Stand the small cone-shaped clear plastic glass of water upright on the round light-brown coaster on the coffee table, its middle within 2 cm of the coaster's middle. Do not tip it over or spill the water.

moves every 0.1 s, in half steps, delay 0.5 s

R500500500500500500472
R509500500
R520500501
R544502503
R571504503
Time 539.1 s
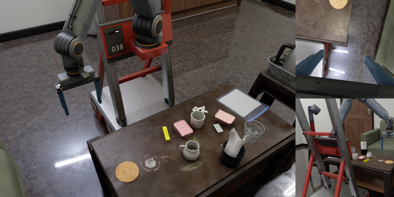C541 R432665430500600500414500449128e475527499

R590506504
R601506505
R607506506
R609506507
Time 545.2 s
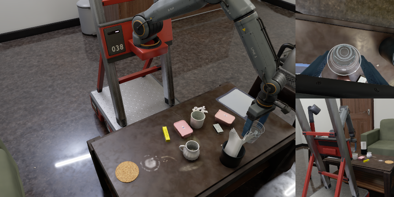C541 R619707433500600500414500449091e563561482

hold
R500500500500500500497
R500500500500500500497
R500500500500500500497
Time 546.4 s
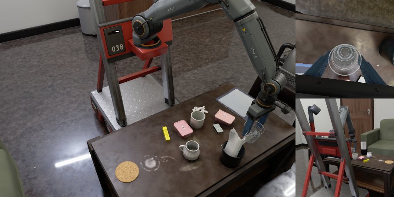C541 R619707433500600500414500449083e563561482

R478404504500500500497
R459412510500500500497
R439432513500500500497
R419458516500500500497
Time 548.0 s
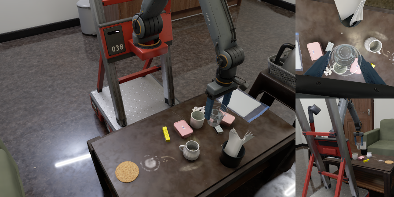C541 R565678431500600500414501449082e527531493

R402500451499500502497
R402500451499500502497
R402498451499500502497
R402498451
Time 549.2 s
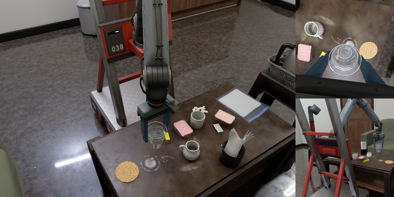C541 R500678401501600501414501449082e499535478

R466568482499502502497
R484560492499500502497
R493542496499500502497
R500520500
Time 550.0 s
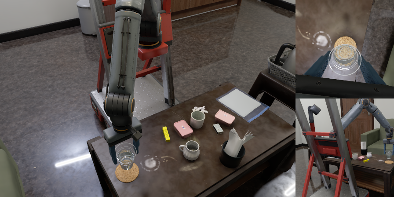C541 R476695390500600500414500449082e487549463

R501508498500500500497
R501520498500500500497
R501530498500500500497
R500536500500500500497
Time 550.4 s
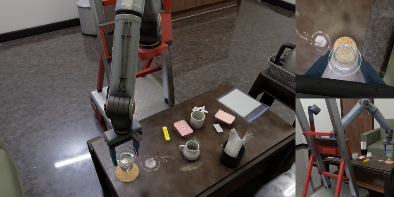C541 R476696390500600500414500449082e487550462

R500528500500500500497
R500518500500500500497
R501508498498500499497
R500502500498500499497
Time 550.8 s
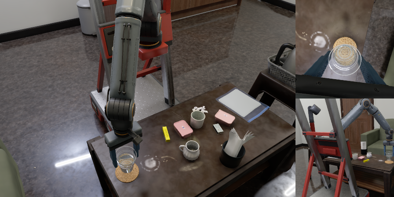C541 R476701389500600500414500449082e487552460

R500500500500500500500
hold
hold
R500502500500500500540
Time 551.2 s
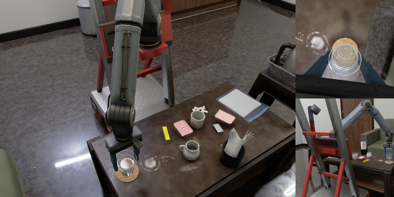C541 R476705389500600500414500449082e487555458

R500502500500500500540
R500500500500500500540
R500502500500500500540
R500502500500500500540
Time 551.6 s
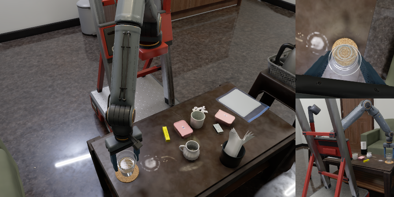C541 R476705389500600500414500449082e487555458

R500500500500500500523
hold
hold
hold
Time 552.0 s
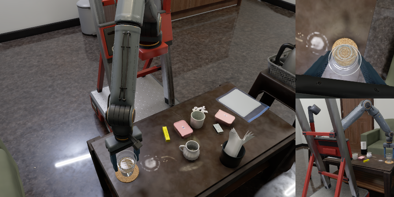C541 R476705389500600500414500449105e487555458

hold
R500498500
R500490500
R499478502
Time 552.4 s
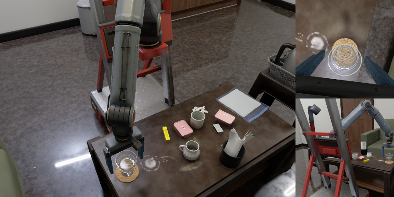C541 R476705389500600500414500449128e487555458

R500460500
R500442500
R500424500
R500416500
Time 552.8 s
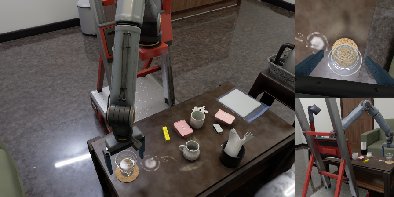C541 R476704389500600500414500449128e487554458

R500420500
R500434500
R500454500
R500472500
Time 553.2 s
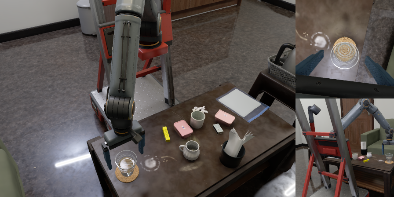C541 R476692389500600500414500449128e488548464

R500488500
hold
hold
hold
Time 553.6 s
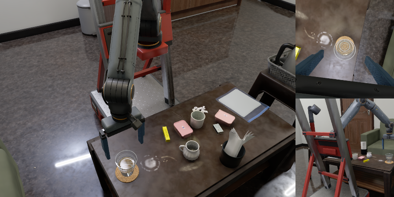C541 R476678389500600500414500449128e488541471

hold
hold
hold
hold
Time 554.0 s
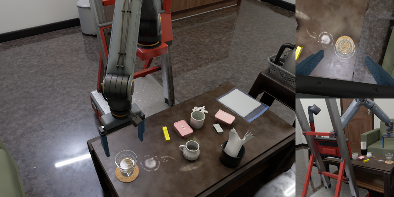C541 R476676389500600500414500449128e489541472

hold
hold
hold
hold
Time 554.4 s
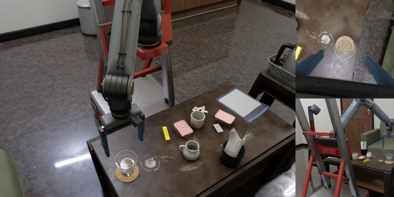C541 R476676389500600500414500449128e489541472

hold
hold
hold
hold
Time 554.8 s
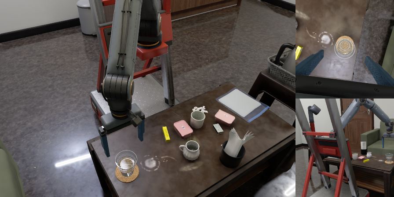C541 R476676389500600500414500449128e489541472

hold
hold
hold
hold
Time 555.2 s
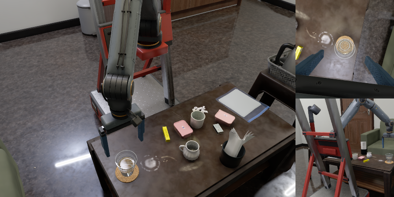C541 R476676389500600500414500449128e489541472

done
